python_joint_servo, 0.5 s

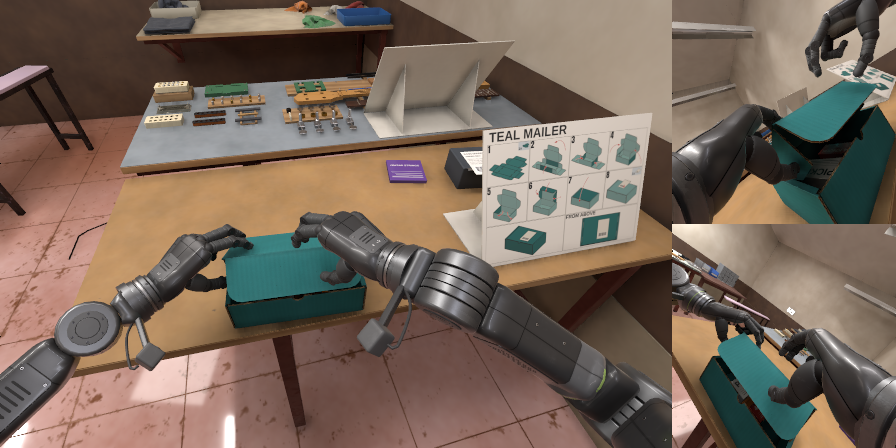R joints 32 37 -37 137 24 -56 32, 434 -41 974, 46 40 -80, 65 46 60, 51, tips 15 14 124, 24 80 125, 7 80 125, -10 40 66, -21 39 60. L joints 28 47 -40 109 105 -12 -49, 504 92 908, 47 -63 -63, -45 44 -78, 52, tips 15 -13 124, 24 -81 126, 6 -80 125, -10 -41 66, -21 -39 59. Torso joints 262. Base. Head -10 40. Camera 108 -14 1356, 71 -13 -69, -17 -99 1
right.servo_j([0.550, 0.649, -0.652, 2.384, 0.418, -0.971, 0.553])
right.gripper.move(0.051)
right.move_thumb(0.015, 0.014, 0.124)
right.move_index(0.024, 0.080, 0.125)
right.move_middle(0.007, 0.080, 0.125)
right.move_ring(-0.010, 0.040, 0.066)
right.move_little(-0.021, 0.039, 0.060)
left.servo_j([0.485, 0.822, -0.696, 1.896, 1.825, -0.204, -0.855])
left.gripper.move(0.052)
left.move_thumb(0.015, -0.013, 0.124)
left.move_index(0.024, -0.081, 0.126)
left.move_middle(0.006, -0.080, 0.125)
left.move_ring(-0.010, -0.041, 0.066)
left.move_little(-0.021, -0.039, 0.059)
torso.move(0.262)
base.move(0.000, 0.000, 0.000)
head.move(-0.170, 0.696)

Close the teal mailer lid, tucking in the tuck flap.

right.servo_j([0.574, 0.525, -0.722, 2.374, 0.254, -1.078, 0.552])
right.move_ring(-0.010, 0.040, 0.065)
left.servo_j([0.483, 0.819, -0.693, 1.895, 1.828, -0.207, -0.859])
left.gripper.move(0.049)
left.move_thumb(0.016, -0.015, 0.124)
left.move_index(0.024, -0.077, 0.126)
